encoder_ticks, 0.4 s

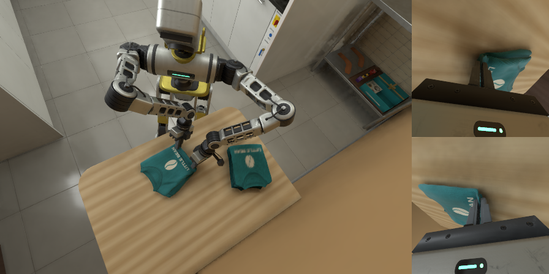R joints 112 -7 -119 117 -105 73 78, 340 23 827, 47 -11 -88, -65 64 -42, 5. L joints 108 44 -124 121 -107 44 128, 428 115 828, 30 -29 -91, 65 -63 42, 4. Torso joints 329. Base. Camera 702 79 1768, -42 7 -91, -10 99 12
3318,1972,694,3383,849,2883,2934,5,3272,2551,634,3420,834,2551,3510,4,329,0,0,2048

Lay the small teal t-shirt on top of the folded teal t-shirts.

3318,1973,694,3383,849,2882,2932,0,3250,2575,633,3439,753,2526,3550,0,329,0,0,2048
